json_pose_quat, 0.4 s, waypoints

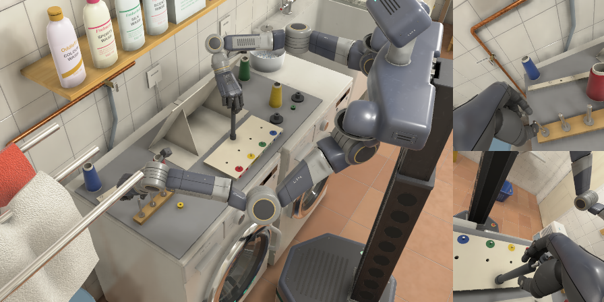R 534 -55 184, -1 1 -100, -77 63 1, 23, tips 15 28 125, 24 65 125, 6 66 126, -10 41 66, -21 39 60. L 677 405 133, 4 -21 -98, -100 4 -5, 8, tips 15 -30 124, 15 -63 126, 6 -44 74, -10 -41 66, -21 -39 60. Base. Camera 68 1162 1229, 27 -66 -70, -93 -38 0
{"right": {"position": [0.534, -0.055, 0.184], "rotation": [0.001, 0.427, -0.904, -0.005], "gripper": 0.023, "thumb": [0.015, 0.028, 0.125], "index": [0.024, 0.065, 0.125], "middle": [0.006, 0.066, 0.126], "ring": [-0.010, 0.041, 0.066], "little": [-0.021, 0.039, 0.060]}, "left": {"position": [0.677, 0.405, 0.133], "rotation": [0.058, 0.686, -0.720, 0.089], "gripper": 0.008, "thumb": [0.015, -0.030, 0.124], "index": [0.015, -0.063, 0.126], "middle": [0.006, -0.044, 0.074], "ring": [-0.010, -0.041, 0.066], "little": [-0.021, -0.039, 0.060]}, "base": [0.000, 0.000, 0.000]}

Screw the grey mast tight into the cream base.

{"right": {"position": [0.534, -0.055, 0.186], "rotation": [0.004, 0.520, -0.854, -0.001], "ring": [-0.010, 0.041, 0.065]}, "left": {"position": [0.676, 0.405, 0.133], "rotation": [0.059, 0.686, -0.720, 0.089], "index": [0.015, -0.063, 0.125], "middle": [0.006, -0.043, 0.074]}}
